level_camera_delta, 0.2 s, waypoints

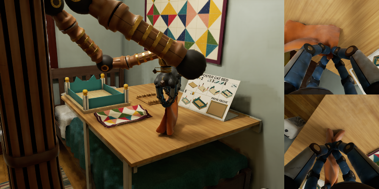R 143 436 1279, 6 100 -3, -50 5 87, 2, tips 0 -5 179, 10 2 180, -2 16 178, -13 -4 175. L 197 435 1476, 6 100 -2, -50 4 87, 10, tips 0 12 179, 16 -1 176, 1 -18 177, -13 -2 179. Base. Camera 645, 0 29 96, 100 -2 0

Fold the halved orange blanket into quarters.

R519500502500488499498t500524483i460498470m502465475r527503481 L499500507500487499490t500473482i469500478m500533477r535502472 B500500500
